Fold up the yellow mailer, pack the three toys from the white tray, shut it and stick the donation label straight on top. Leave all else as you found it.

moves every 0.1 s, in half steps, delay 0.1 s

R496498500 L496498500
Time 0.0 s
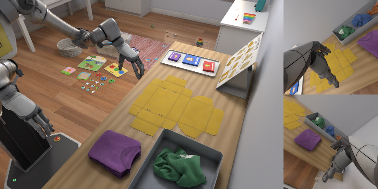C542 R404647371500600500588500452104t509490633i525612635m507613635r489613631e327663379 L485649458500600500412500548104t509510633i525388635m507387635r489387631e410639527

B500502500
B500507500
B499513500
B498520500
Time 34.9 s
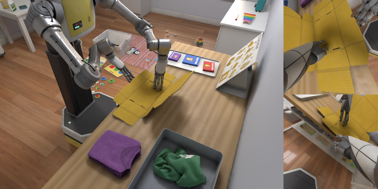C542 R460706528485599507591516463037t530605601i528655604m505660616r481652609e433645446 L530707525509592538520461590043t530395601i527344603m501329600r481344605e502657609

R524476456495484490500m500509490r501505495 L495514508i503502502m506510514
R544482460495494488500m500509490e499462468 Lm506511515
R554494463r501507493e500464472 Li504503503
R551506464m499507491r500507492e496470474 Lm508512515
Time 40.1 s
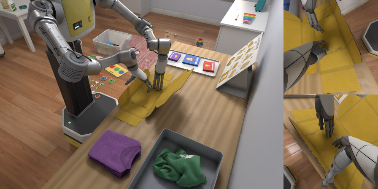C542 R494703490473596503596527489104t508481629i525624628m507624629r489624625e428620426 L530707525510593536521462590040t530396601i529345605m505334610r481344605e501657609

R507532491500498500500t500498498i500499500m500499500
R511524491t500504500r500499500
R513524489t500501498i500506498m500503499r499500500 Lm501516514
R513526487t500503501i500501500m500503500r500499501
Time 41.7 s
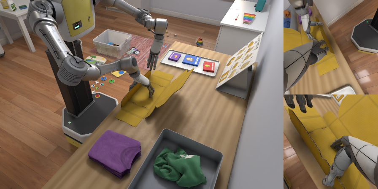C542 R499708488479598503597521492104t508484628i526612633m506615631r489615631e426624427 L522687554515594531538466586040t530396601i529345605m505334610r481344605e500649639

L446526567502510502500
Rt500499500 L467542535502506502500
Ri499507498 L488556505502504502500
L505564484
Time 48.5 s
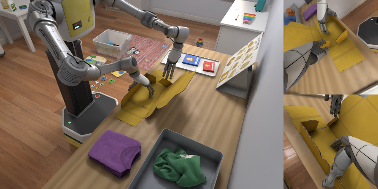C542 R499708488479598502597521492104t508480628i526612633m506616631r489615631e426624427 L551690531510595530543469585040t530396601i529345604m505334610r480344607e512642607

L501508508499478516500r500498498
L499508508497480516500r500498497
L499508508497480516500
L499508508499480516500
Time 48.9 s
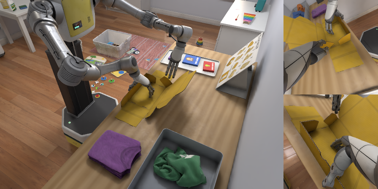C542 R499708488479598502597521492104t508480628i526612633m506616631r489615631e426624427 L551690533494596528532475591040t530395601i529345604m505334610r481343605e511643608

L499510508499480516500r500498498
L499510508497480516500r500498498
L499510508497478516500r500498497
L499508508499478514500r500498498
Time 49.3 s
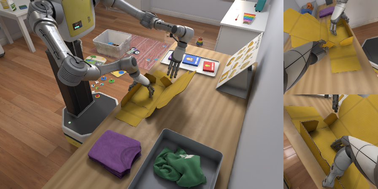C542 R499708488479598502597521492104t508480628i526612633m506616631r489615631e426624427 L550692535478595524519481596040t530396601i529345604m505334610r481343605e510645610

L497508508499480516500
L499508508497480516500r500498498
L499510508497480516500r500498497
L499510510499480516500
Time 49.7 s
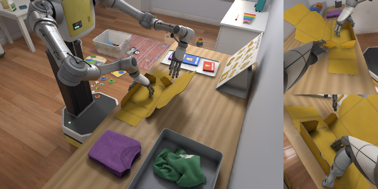C542 R499708488479598502597521492104t508480628i526612633m506616631r489615631e426624427 L549694537465592518508483598040t530396601i529345604m505334610r481343605e509647612

L497510510499480516500r500501500
L497510510497480516500r500502502
L499508508497480514500
L499510510499478514500
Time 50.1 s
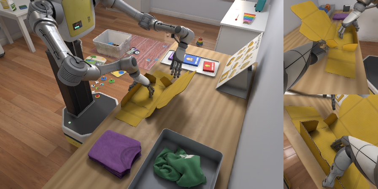C542 R499708488479598502597521492104t508480628i526612633m506616631r489615631e426624427 L548695539453588510495486599040t530395601i529345604m505334610r481343604e507649614

L497510510499478516500
L497510510497480516500
L499510508497480516500
L499508508497480516500
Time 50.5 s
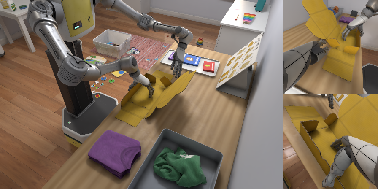C542 R499708488479598502597521492104t508480628i526612633m506616631r489615631e426624427 L547697541442581499480486597040t530396601i529345604m505334610r481344605e504652618

L497510510499480516500
L497510510499480516500
L497510510499478516500
L497510510497478516500
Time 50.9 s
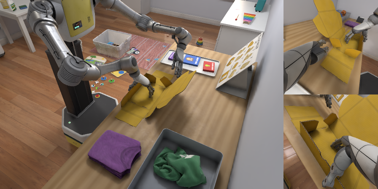C542 R499708488479598502597521492104t508480628i526612633m506616631r489615631e426624427 L546698542434575490469485594040t530396601i529345604m505334610r481344605e502654620

L495510510497480516500
L495510510497482514500
L497506506499488510500
hold
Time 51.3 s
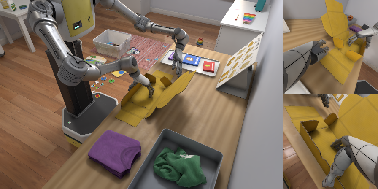C542 R499708488479598502597521492104t508480628i526612633m506616631r489615631e426624427 L545700544429567478457483589040t530395601i529345604m505334610r481344605e498658624

hold
hold
Lt497512512i499501501m500501500
Lt489550533i497505505m501506503r501502501
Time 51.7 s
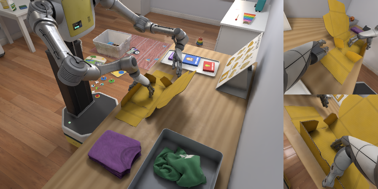C542 R499708488479598502597521492104t508480628i526612633m506616631r489615631e426624427 L545700544428566477456482588041t530397603i529346604m505335611r481344605e498658625

Lt482594533i496508506m501515505r504506503
Lt479622507i497510505m501519502r506507502
Lt486596487i498507503m501516499r506510501
Lt493555480i499504501m501507496
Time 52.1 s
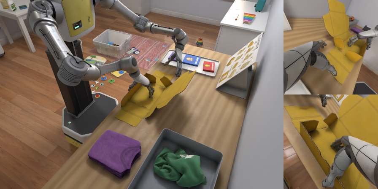C542 R499708488479598502597521492104t508480628i526612633m506616631r489615631e426624427 L545700544428566477456482588104t510501634i525355611m506353615r486351608e498658625

Lt497524486m501502498
Lt499510493m500500499
hold
L501502492
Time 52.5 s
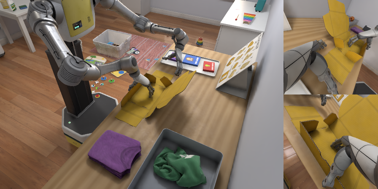C542 R499708488479598502597521492104t508480628i526612633m506616631r489615631e426624427 L545700544428566477456482588104t506539615i525358612m507357613r488356608e498658625

L495512469496492498500
L489522443491486493500
L486528429489484493500
L486528427491482493500
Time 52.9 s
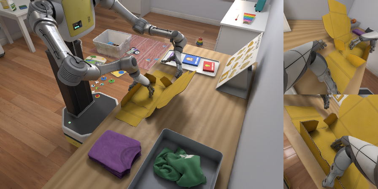C542 R499708488479598502597521492104t508480628i526612633m506616631r489615631e426624427 L544703536432567470450487586104t506539615i525358612m506357613r488356608e495661623

L484528426491482493500
L482526430491484493500
L477520438492488495500
L475512446496492498500
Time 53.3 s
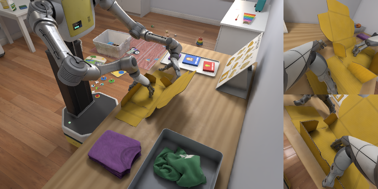C542 R499708488479598502597521492104t508480628i526612633m506616631r489615631e426624427 L541708521439567458440495580104t506539615i525358612m506357613r488356608e490668617

L472506453
L471502461502496500500
L468494477506496503500
L466488493507496507500
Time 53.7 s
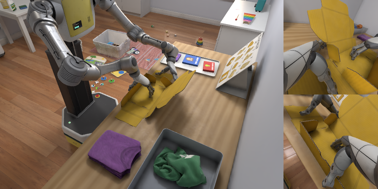C542 R499708488479598502597521492104t508480628i526612633m506616631r489615631e426624427 L536709512440567456437495578104t506539615i523358612m506357613r488356608e486671613

L466482501511498509500i503500500
L463480505513498511500
L465478505515496511500i504500501
L466478501515494513500
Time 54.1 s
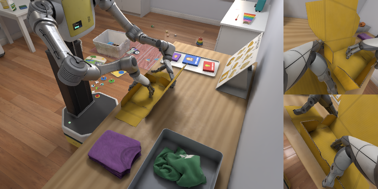C542 R499708488479598502597521492104t508480628i526612633m506616631r489615631e426624427 L529705514437566458434484574104t506539615i523356610m506357613r488356608e483673616

L474482494513490511500i505503503
L481486486511488509500
L484488480509486509500i505505504e489508483
L484488478509486509500i506506505e488510481
